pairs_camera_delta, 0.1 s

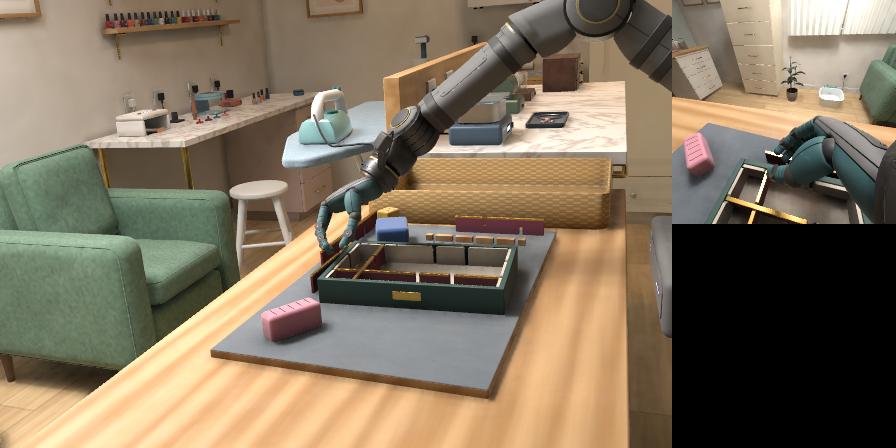R 0 29 1042, -13 89 -43, -86 11 50, 16, tips 13 26 105, 18 53 105, 3 54 105. Base. Camera 409, -8 -95 -29

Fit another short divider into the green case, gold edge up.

position x=-23 y=+8 z=+30 rotation rx=+0.2 ry=+1.5 rz=-5.0 grip=-1 thumb thumb_x=+0 thumb_y=+0 thumb_z=+0 index index_x=+0 index_y=+1 index_z=+0 middle middle_x=+0 middle_y=-1 middle_z=+0 | base forward=+0 left=+0 turn_left=+0.0
